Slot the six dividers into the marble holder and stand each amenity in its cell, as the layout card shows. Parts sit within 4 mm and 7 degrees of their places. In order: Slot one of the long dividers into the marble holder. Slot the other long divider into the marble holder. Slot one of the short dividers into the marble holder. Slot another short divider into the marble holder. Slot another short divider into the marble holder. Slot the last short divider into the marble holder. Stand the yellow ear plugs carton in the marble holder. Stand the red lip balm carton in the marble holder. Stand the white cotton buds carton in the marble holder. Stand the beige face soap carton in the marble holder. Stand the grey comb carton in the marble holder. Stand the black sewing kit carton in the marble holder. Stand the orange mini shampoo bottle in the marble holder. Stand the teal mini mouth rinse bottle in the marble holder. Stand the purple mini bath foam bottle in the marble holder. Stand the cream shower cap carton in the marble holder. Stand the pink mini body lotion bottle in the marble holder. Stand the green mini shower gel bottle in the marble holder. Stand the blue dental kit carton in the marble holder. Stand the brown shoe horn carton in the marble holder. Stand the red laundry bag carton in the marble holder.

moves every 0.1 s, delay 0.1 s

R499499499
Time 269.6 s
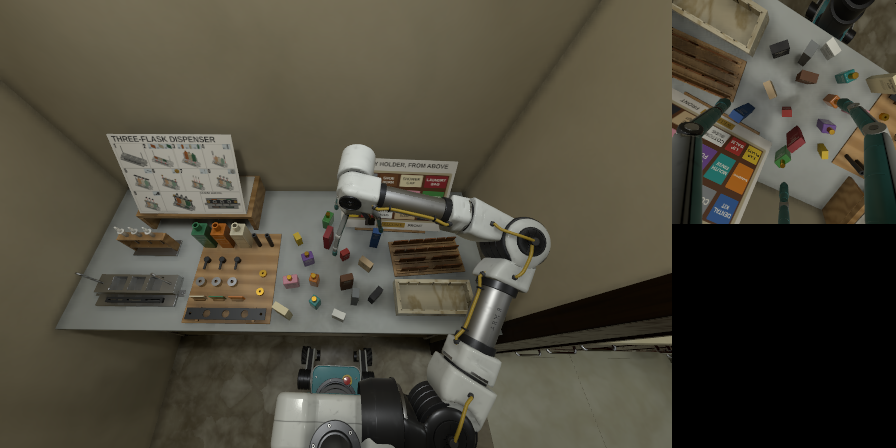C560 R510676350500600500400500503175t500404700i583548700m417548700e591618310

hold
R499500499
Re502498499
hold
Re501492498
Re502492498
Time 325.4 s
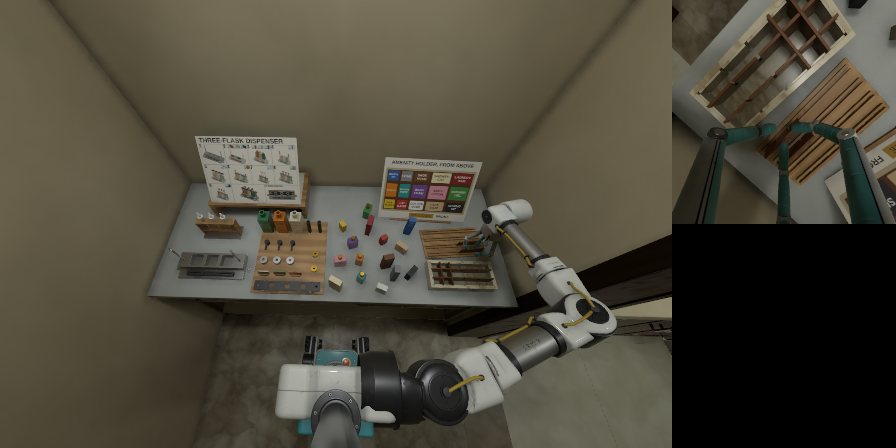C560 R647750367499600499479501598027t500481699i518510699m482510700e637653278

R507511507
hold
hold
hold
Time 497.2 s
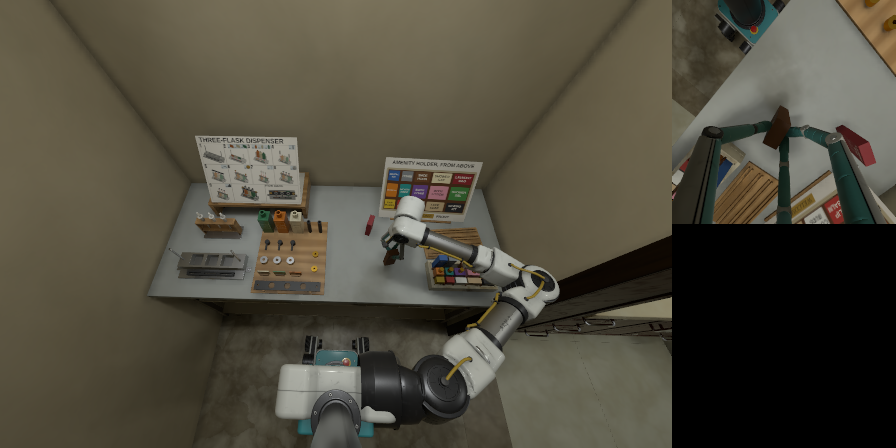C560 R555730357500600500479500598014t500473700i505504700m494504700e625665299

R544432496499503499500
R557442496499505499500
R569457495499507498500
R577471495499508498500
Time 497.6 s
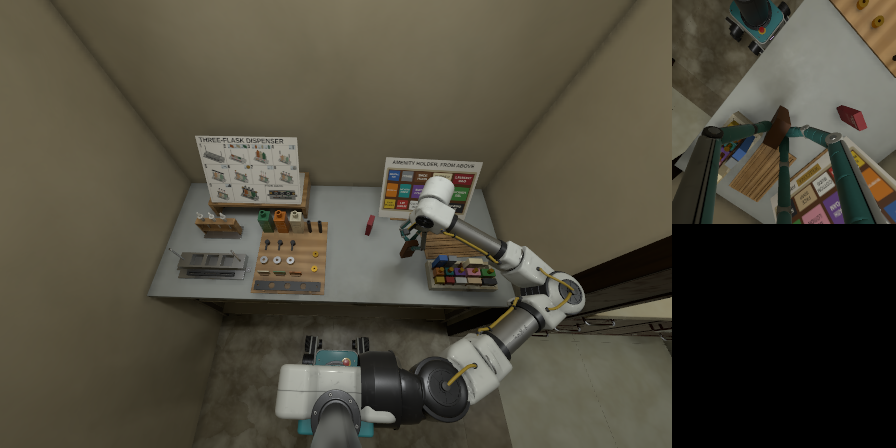C560 R570709356501600500483500599014t500473700i505504700m494504700e630655293

R581484495499508498500e521491456
R583492495499508498500
R584496495499508497500
R582498495499508497500
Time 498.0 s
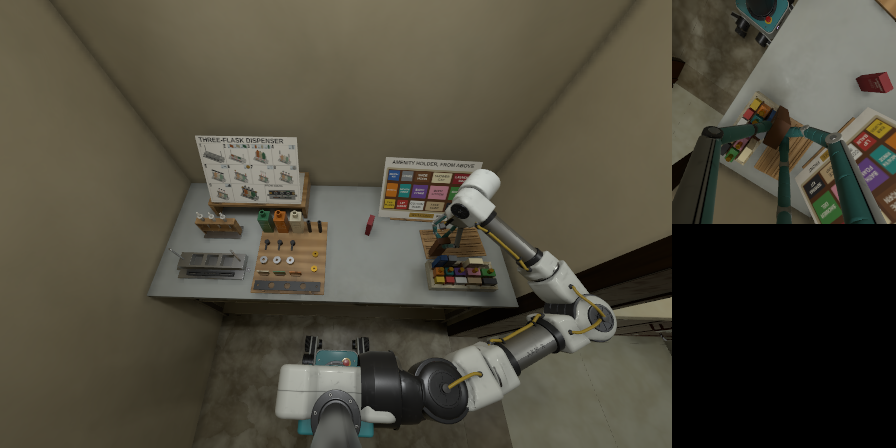C560 R597703355502600499492501600014t500473700i505504700m494504700e637651279

R575502495499507497500
R564508495500506498500
R543525496500505498500
R524543498500505498500
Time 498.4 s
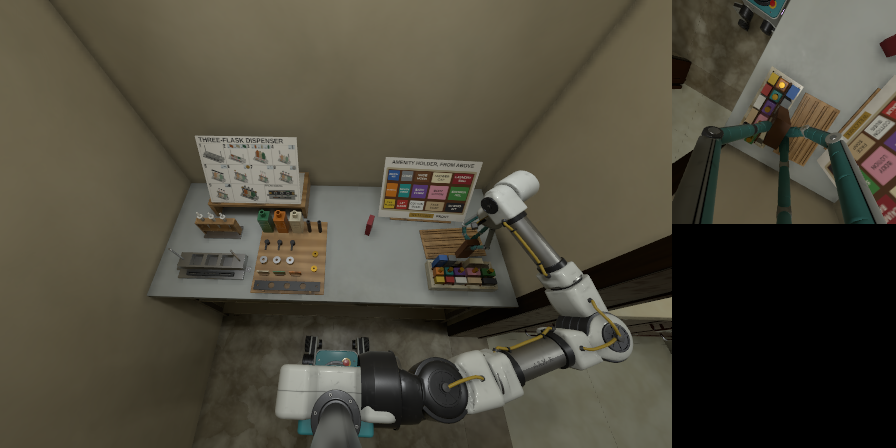C560 R622705354504600497500503600014t500473700i505504700m494504700e640652269

R509557499
R502560499
R500549499
R499534498
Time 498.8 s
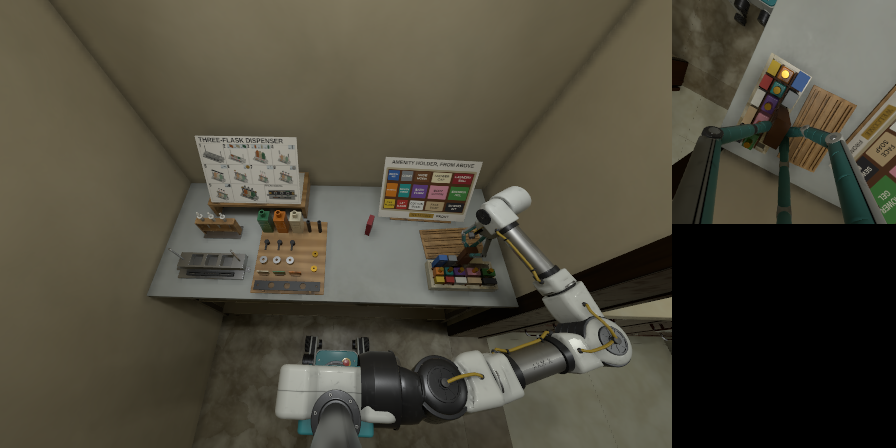C560 R626723354505600496503503600014t500473700i505504700m494504700e641655266

R498518498
hold
R498501499
hold
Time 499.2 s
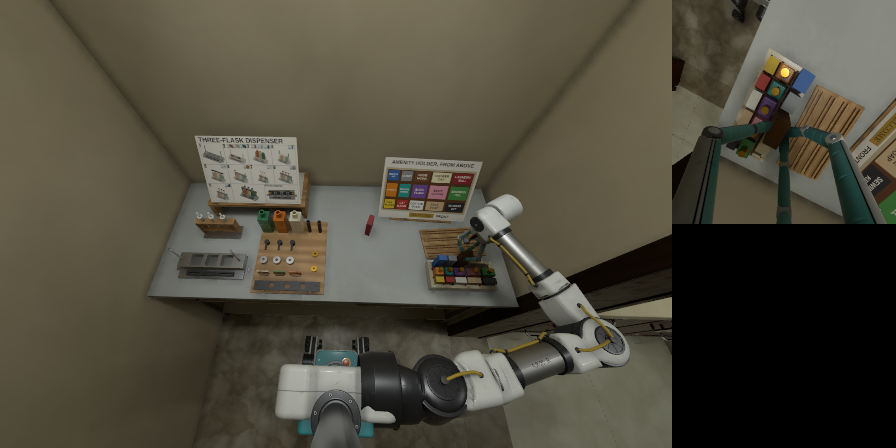C560 R626730354505600497504503600014t500473700i505504700m494504700e641656265

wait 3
R498499499501500500500
R498500499502501500500
R498501499
R498502499
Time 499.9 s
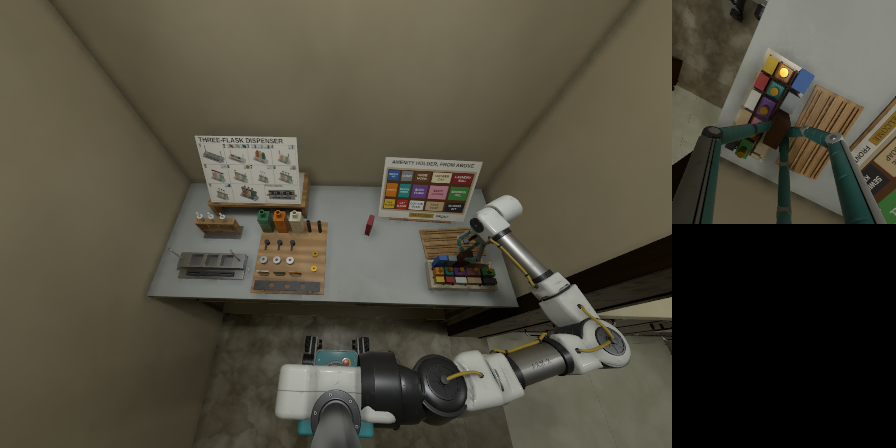C560 R626730354505600498504502600014t500473700i505504700m494504700e641656265

R498502499501500500500
R497501499
R497501498
R496501498
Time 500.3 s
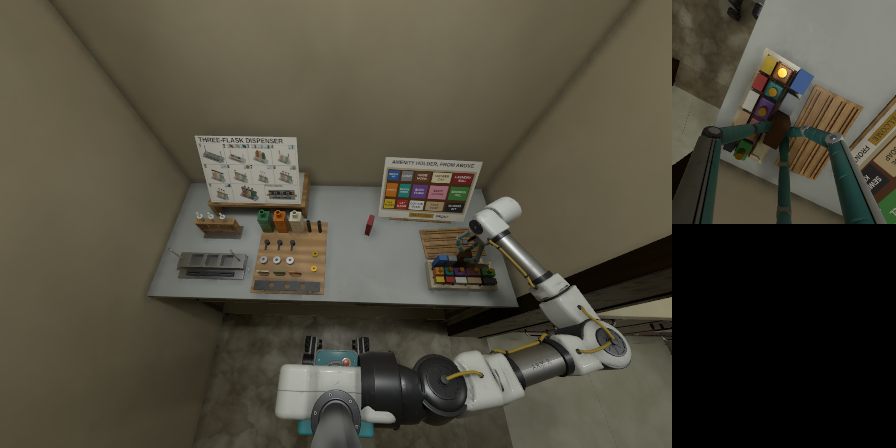C560 R625731354505600499504501600014t500473700i505504700m494504700e641657264

R498502497500500501500
R499503497
R502504496500500502500
R504506496500500503500
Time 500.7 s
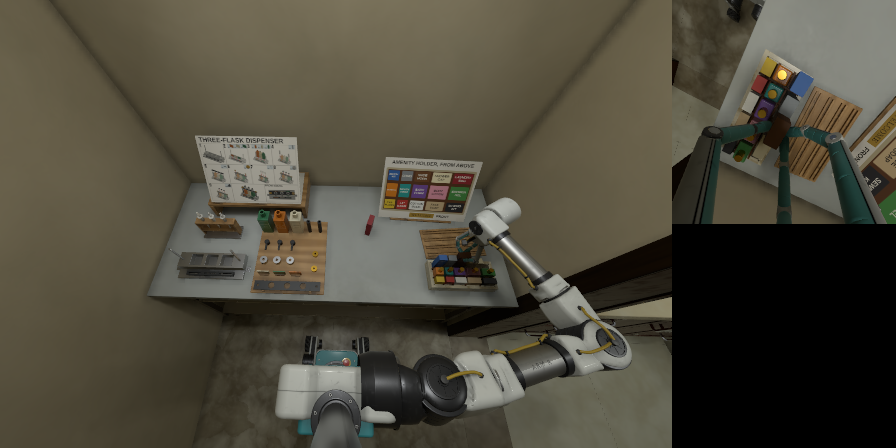C560 R625732354504600499504500600014t500473700i505503700m495504700e641657264

R505509497500500504500
R505513497
R504516499500500502500t500505499i500500499m498500500
R502518500t500508498m497499500e500500500
